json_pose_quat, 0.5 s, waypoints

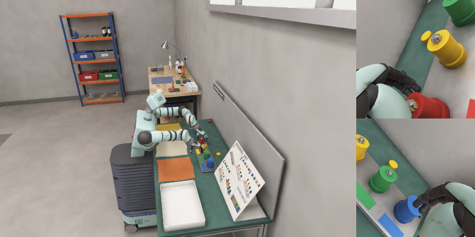R 443 -340 131, 1 0 -100, 100 9 1, 66, tips 13 0 105, 18 78 105, 3 78 105. L 540 -56 54, 2 2 -100, -85 53 -1, 48, tips 13 -8 105, 18 -69 105, 4 -70 105. Base. Camera 189 -1733 1131, 8 89 -45, 99 -12 -4
{"right": {"position": [0.443, -0.340, 0.131], "rotation": [0.001, 0.675, 0.738, 0.003], "gripper": 0.066, "thumb": [0.013, 0.000, 0.105], "index": [0.018, 0.078, 0.105], "middle": [0.003, 0.078, 0.105]}, "left": {"position": [0.540, -0.056, 0.054], "rotation": [0.013, -0.486, 0.874, 0.003], "gripper": 0.048, "thumb": [0.013, -0.008, 0.105], "index": [0.018, -0.069, 0.105], "middle": [0.004, -0.070, 0.105]}, "base": [0.000, 0.000, 0.000]}

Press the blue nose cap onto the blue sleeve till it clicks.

{"left": {"position": [0.540, -0.055, 0.089], "thumb": [0.013, -0.009, 0.105], "index": [0.017, -0.070, 0.105], "middle": [0.004, -0.069, 0.105]}}
